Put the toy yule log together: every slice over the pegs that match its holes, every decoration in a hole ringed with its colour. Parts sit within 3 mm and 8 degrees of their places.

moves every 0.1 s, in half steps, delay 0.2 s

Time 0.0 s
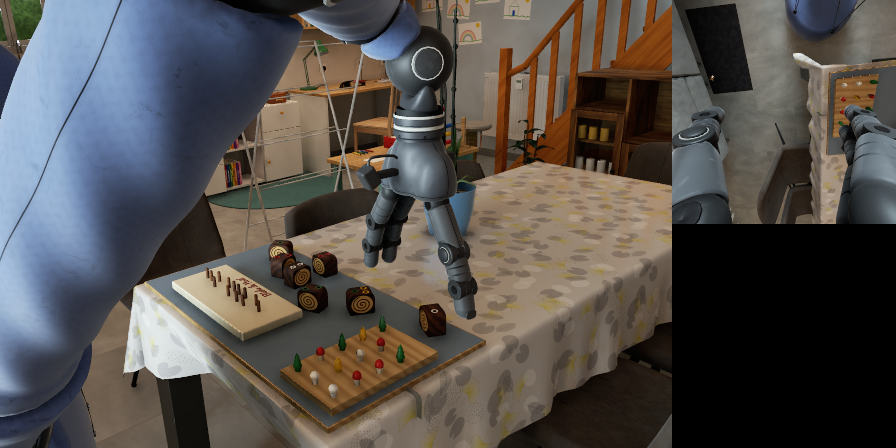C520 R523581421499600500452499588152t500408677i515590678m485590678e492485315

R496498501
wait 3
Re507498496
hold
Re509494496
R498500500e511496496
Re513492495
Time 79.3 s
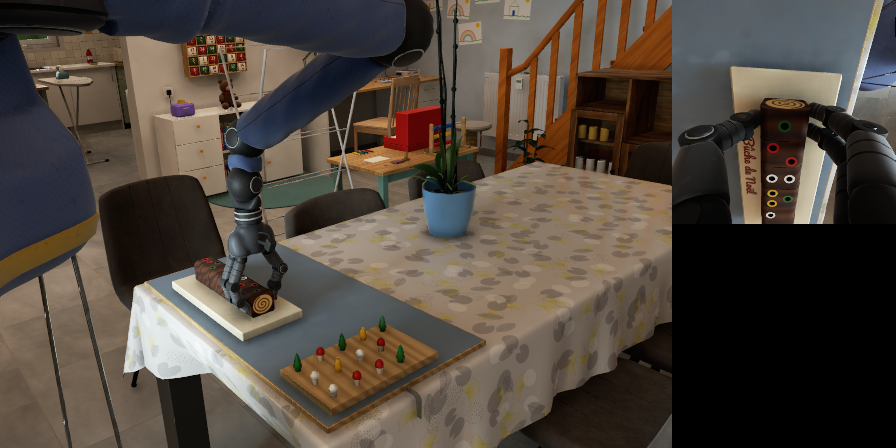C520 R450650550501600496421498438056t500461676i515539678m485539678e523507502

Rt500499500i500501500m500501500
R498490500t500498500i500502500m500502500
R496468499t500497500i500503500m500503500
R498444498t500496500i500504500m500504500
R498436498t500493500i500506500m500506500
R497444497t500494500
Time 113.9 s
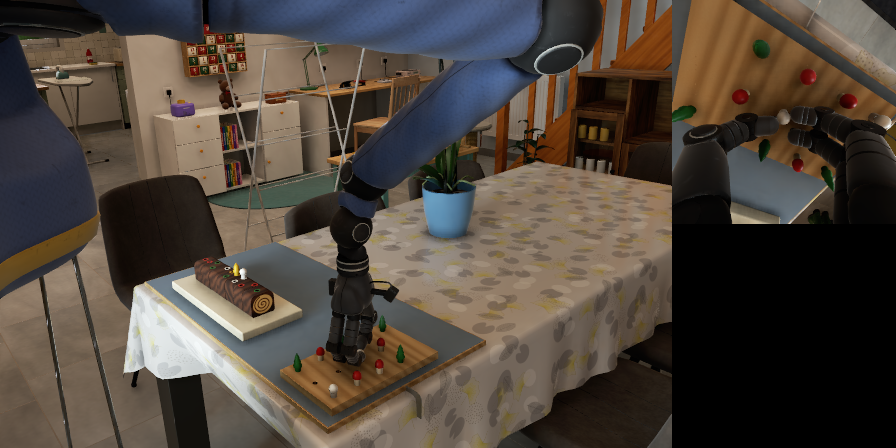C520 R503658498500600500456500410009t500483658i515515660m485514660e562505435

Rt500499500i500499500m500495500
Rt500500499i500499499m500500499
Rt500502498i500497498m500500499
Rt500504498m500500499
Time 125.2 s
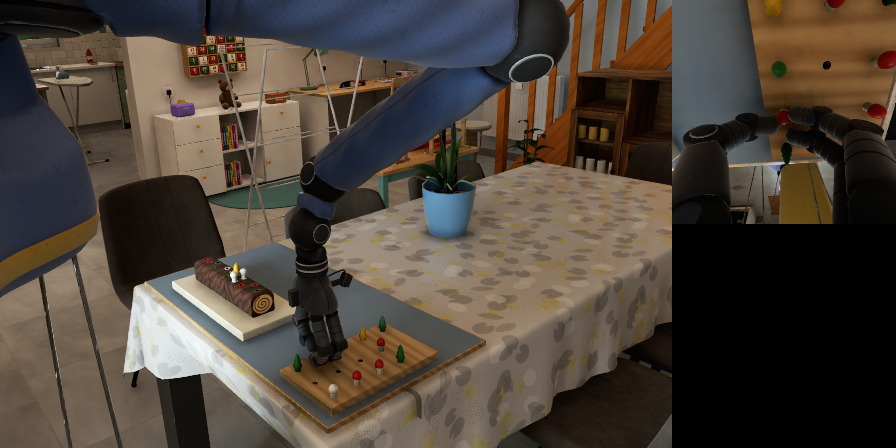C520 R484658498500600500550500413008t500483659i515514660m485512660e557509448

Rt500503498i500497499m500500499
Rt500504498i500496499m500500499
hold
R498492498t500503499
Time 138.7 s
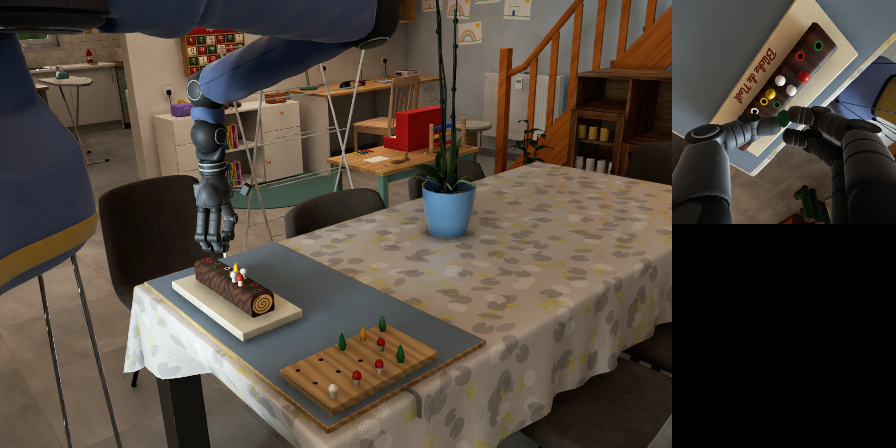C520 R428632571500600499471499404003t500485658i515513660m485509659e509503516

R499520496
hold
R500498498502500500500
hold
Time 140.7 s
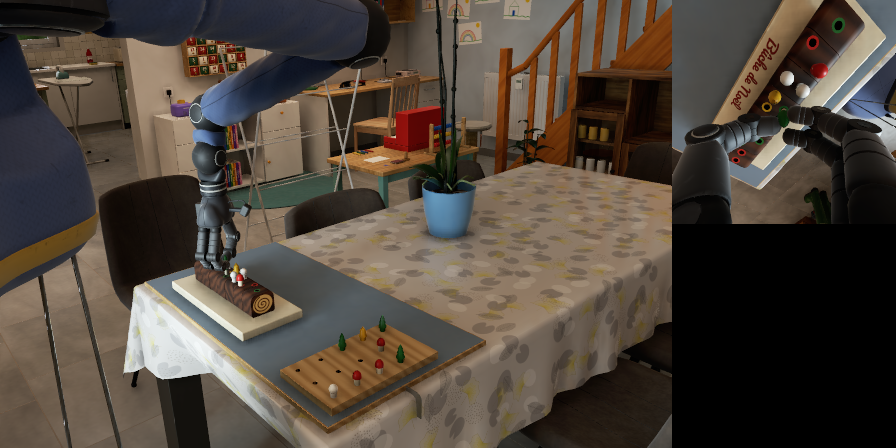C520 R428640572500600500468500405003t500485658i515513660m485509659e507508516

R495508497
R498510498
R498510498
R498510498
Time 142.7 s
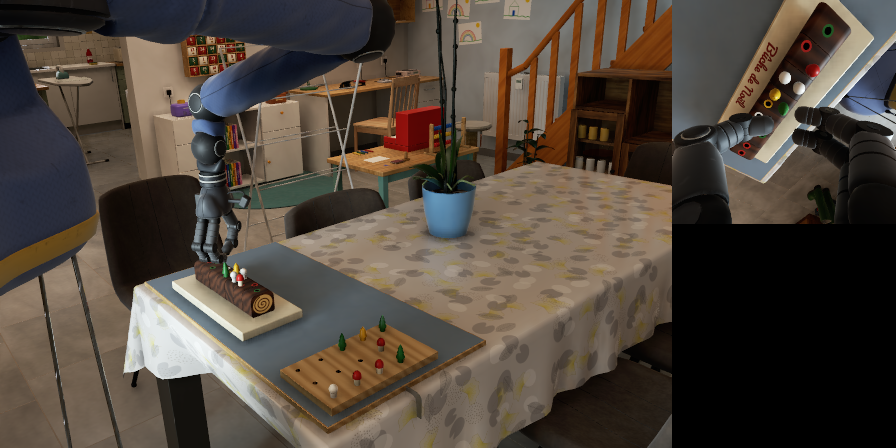C520 R430628570500600501462501408023t500476658i515522660m485521660e512502514

R602480429498544500500e583456427
R607504428498546500500e583486417
R605526427498548500500e582518407
R603534427498550500500e576528404
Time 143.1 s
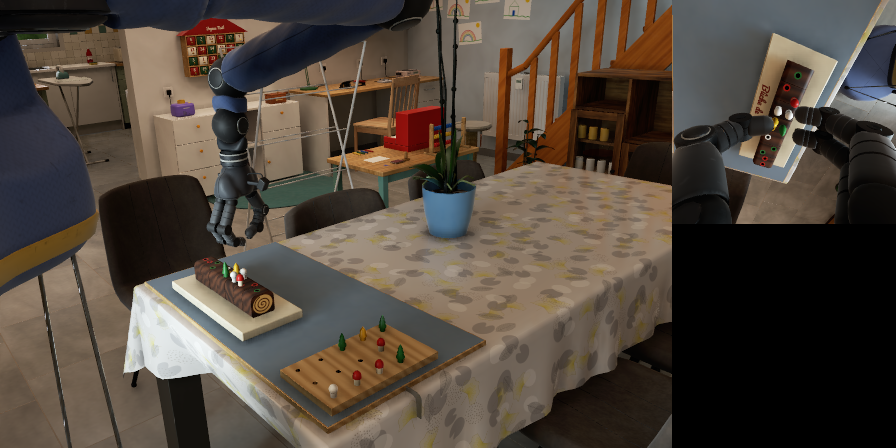C520 R449622558500600501436501423023t500476658i515522660m485522660e528493499

R599538428498550500500e571528401
R598540430500550500500e566526398
R600542430500550500500e560524397
R602542429500548498500
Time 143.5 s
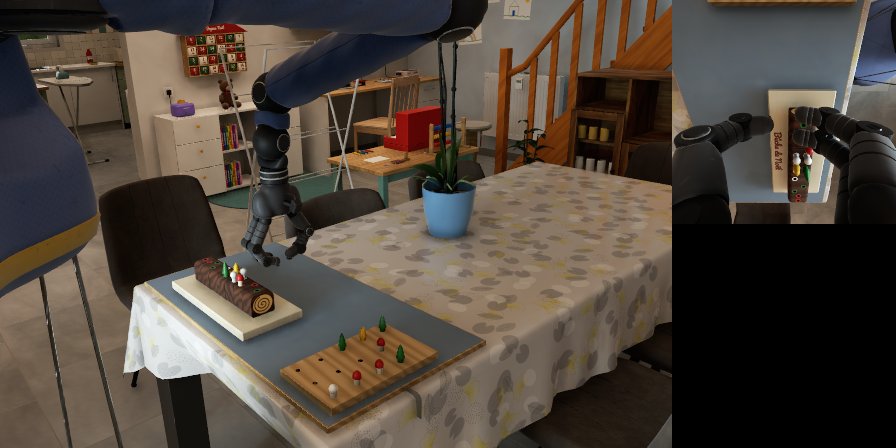C520 R471630543500600500413500451023t500476658i515522660m485522660e544498479

R599542428500546500500
R598540430500544500500
R598542430500542500500e538518398
R589540438500536500500e528514412
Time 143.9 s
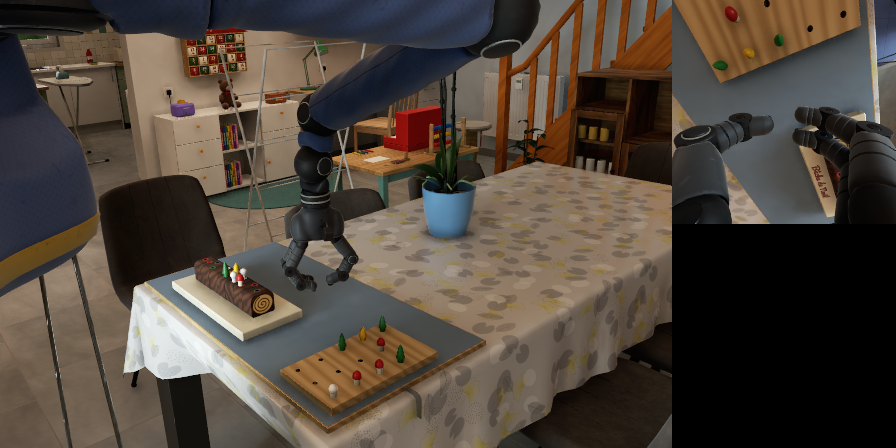C520 R492639529500600500401500483023t500476658i515522660m485522660e555503457

R564538454500526498500e518524433
R535532474502516498500e509530455
R514518489e502518481
R503504497500502500500
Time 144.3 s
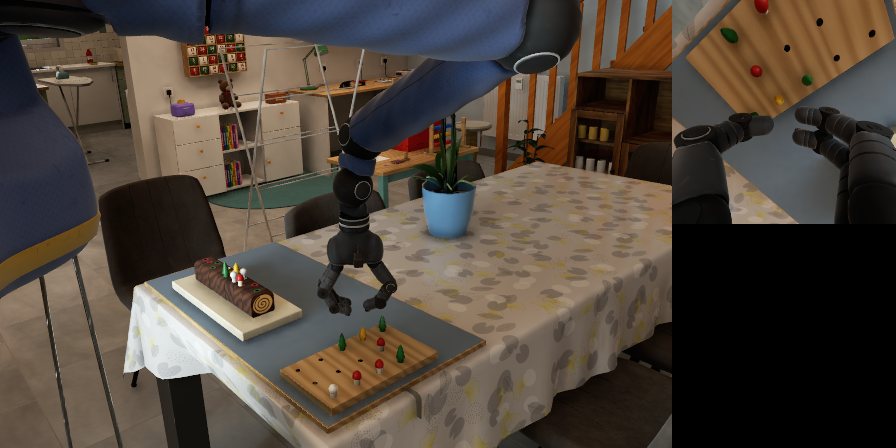C520 R506647519500600500400500503023t500476658i515522660m485522660e559507443

hold
hold
hold
hold
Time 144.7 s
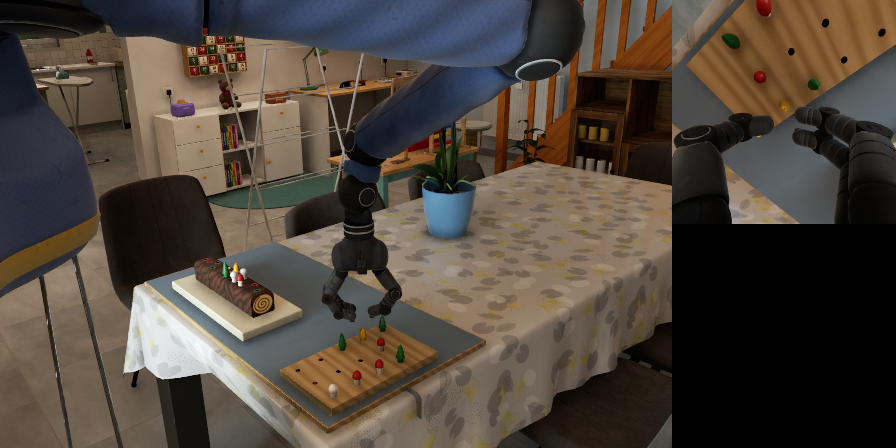C520 R507648518500600500400500504023t500476658i515522660m485522660e559507442

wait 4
R496516499
R496534499
R498540498
R498532500
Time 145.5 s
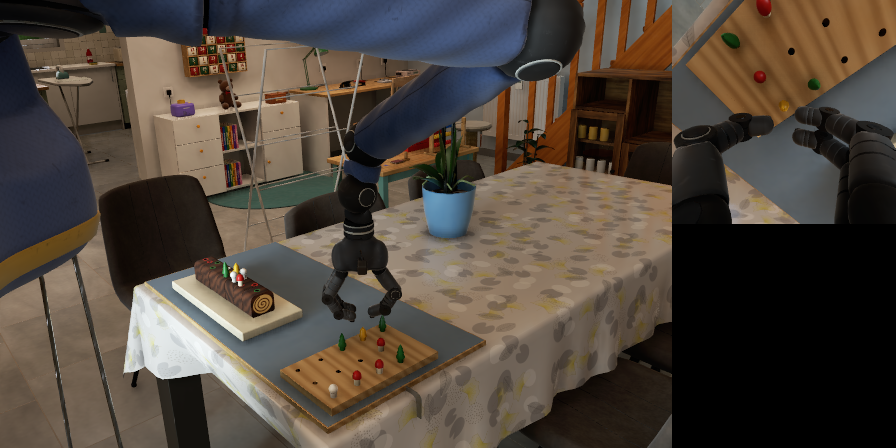C520 R507651518500600500400500504023t500476658i515522660m485522660e559509443

R498524498
R496516499
R498508498
hold
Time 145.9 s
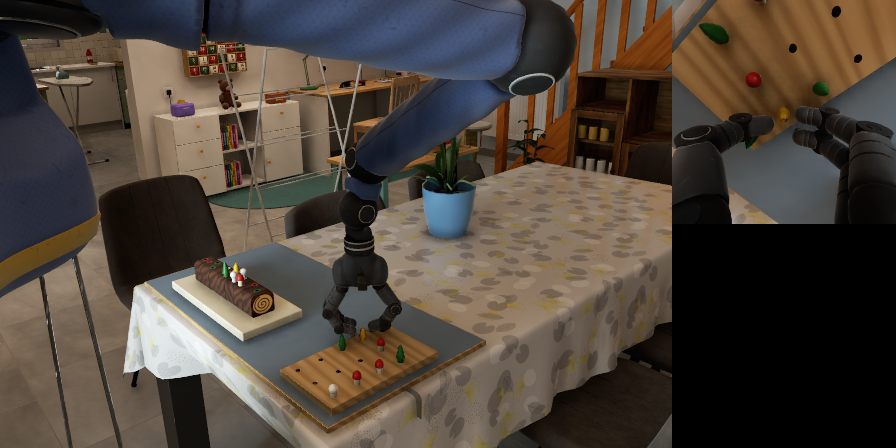C520 R507658519500600499400500504023t500476658i515522660m485522660e558513444

hold
hold
hold
R500496498
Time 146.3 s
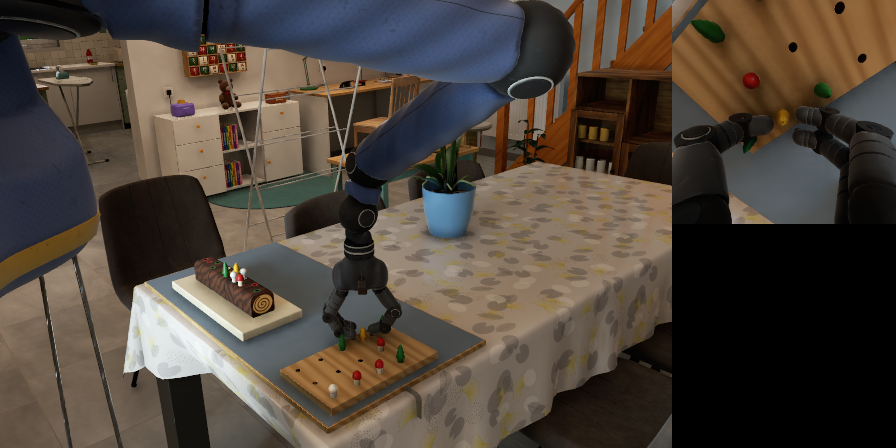C520 R507659518500600500400500504023t500476658i515522660m485522660e558513444

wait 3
Rt500506500i500495500m500495500
hold
Rt500505500i500495500m500495500
Rt500503500i500495500m500495500
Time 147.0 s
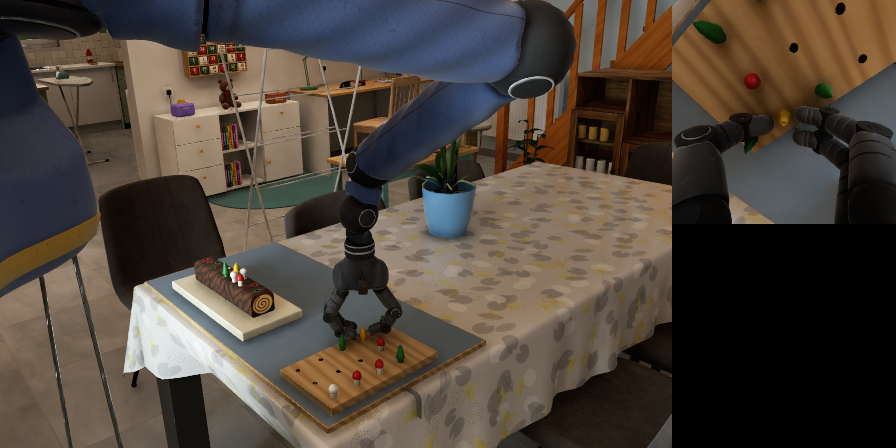C520 R507659518500600500400500504018t500479658i515519660m485519660e558513444

Rt500503500i500495500m500495500
Rt500503500i500495500m500495500
Rt500499500i500499500m500495500
Rm500495500
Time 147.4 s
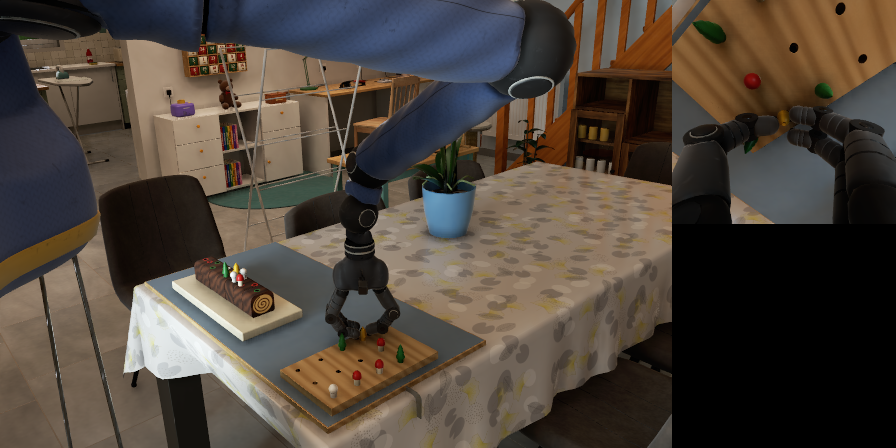C520 R507659518500600500400500504008t500483659i515514661m485513660e558513444

Rt500501499i500499499m500500499
Rt500503499i500497499m500500499
Rt500504498i500496498m500500499
hold
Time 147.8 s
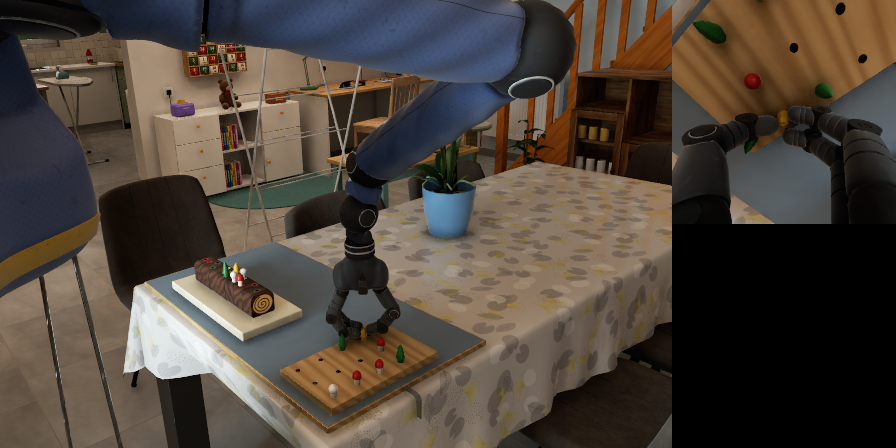C520 R507659518500600500400500504006t500483658i515513660m485510660e558513444

R498494498
R498486498m500499500
R498480498
R496476499
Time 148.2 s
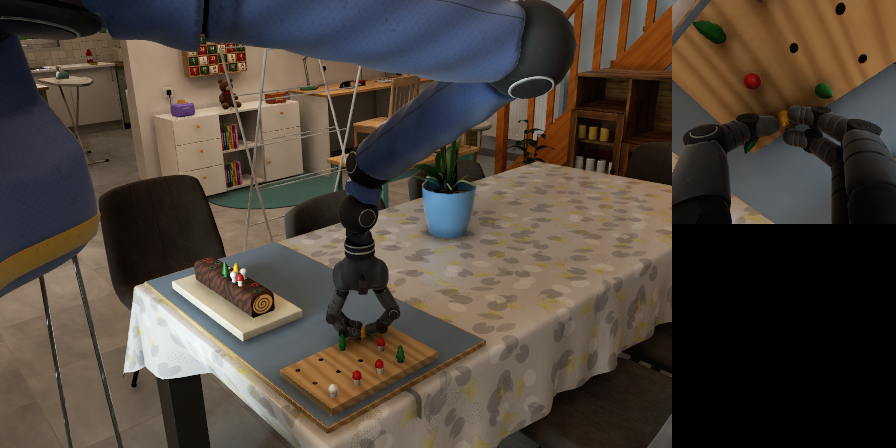C520 R507658518500600500400500504005t500484658i515513660m485509659e558513443

R494458501e505478497
R493428504500502500500e509462494
R479404517
R453398537500504500500
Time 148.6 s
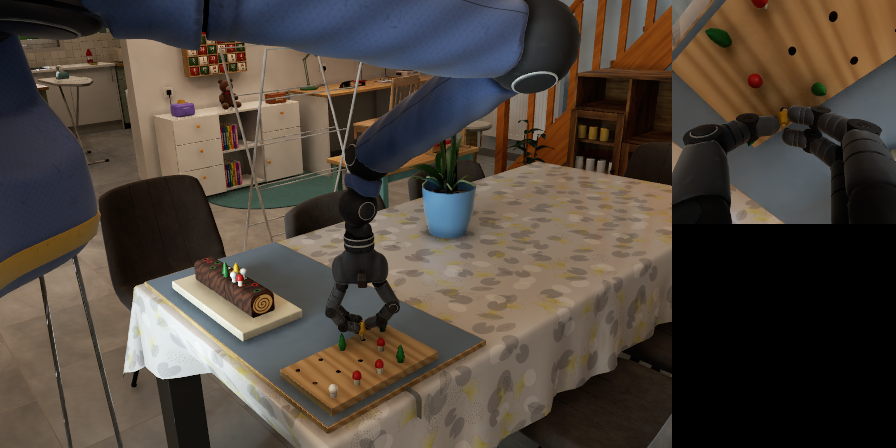C520 R507651518500600500400500504004t500484658i515513660m485509659e559508442

R426408557498506500500
R409426570498506498500e471480594
R400442580498508498500e460484611
R397452583498508500500e452490612
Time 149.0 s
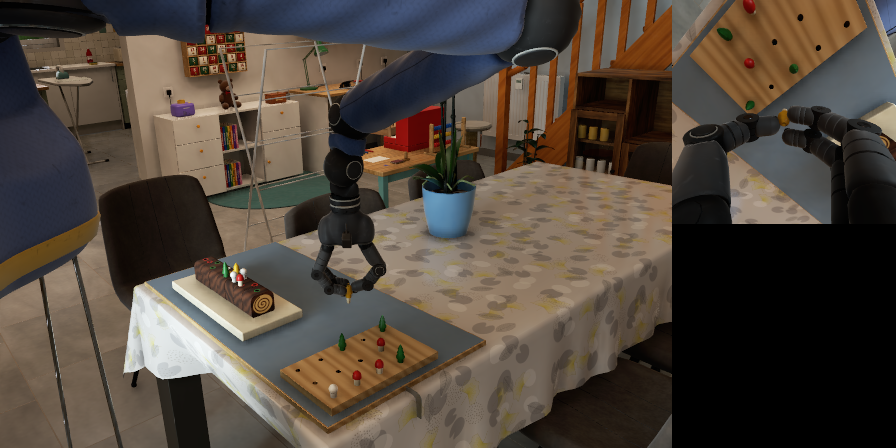C520 R497632527500600501400500508004t500484658i515513660m485509659e556501453

R397458583500508500500e448492609
R395460582500508500500
R394464580500508500500e434474612
R395464584500508500500e426460614
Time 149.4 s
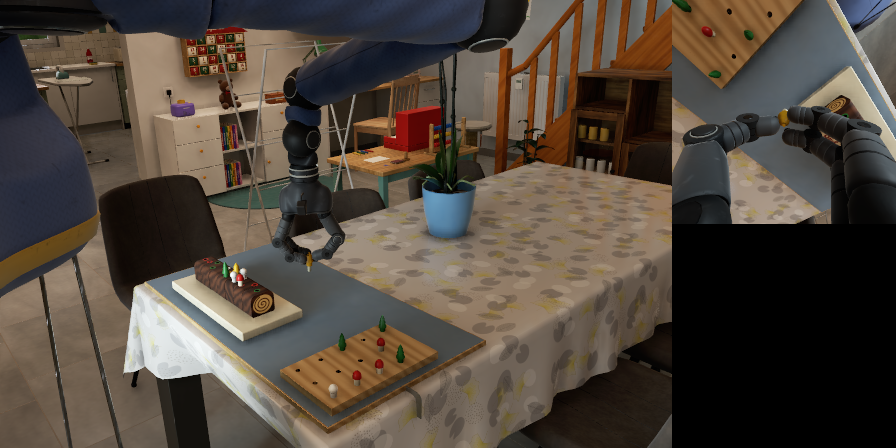C520 R476623544500600500401500513004t500484658i515513660m485509659e545499477

R393468586500506500500e419474609
R393478584500506500500e418494597
R396494579500508500500e413508592
R402514576502508500500e408494589
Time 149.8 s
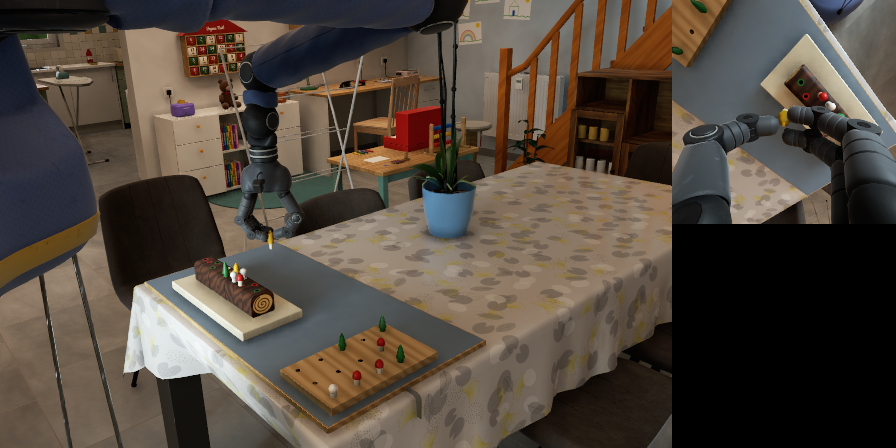C520 R454617562500600500402500518004t500484658i515513660m485509659e528494500

R414544567502506500500e410504578
R437576550502504500500e426536557
R465594526502504502500e455564528
R488580509
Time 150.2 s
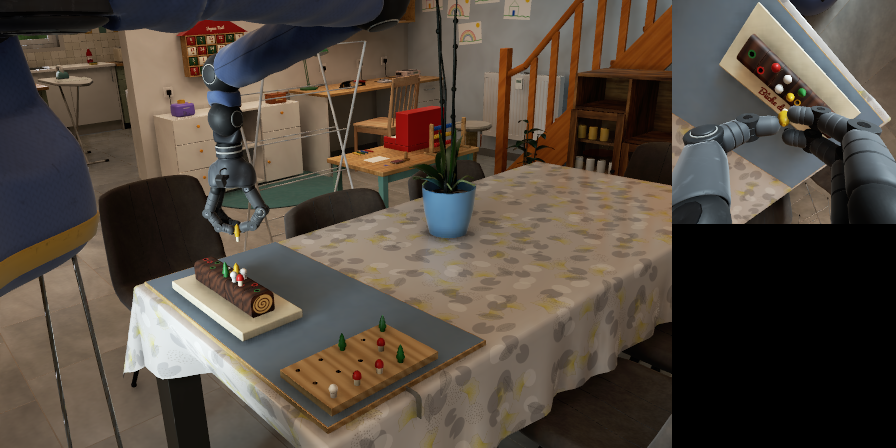C520 R435623577501600499403501524004t500484658i515513660m485509659e509496516

R500550500
R501522496
hold
hold
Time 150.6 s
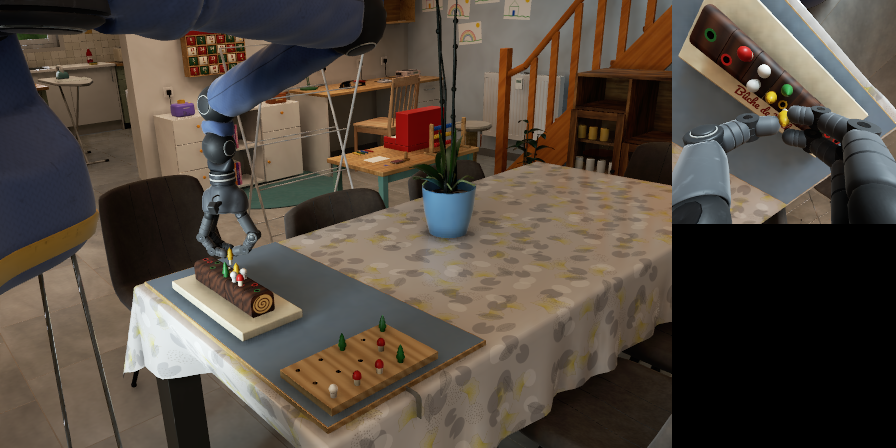C520 R432638579500600500403500525004t500484658i515513660m485509659e506504517

hold
hold
hold
hold
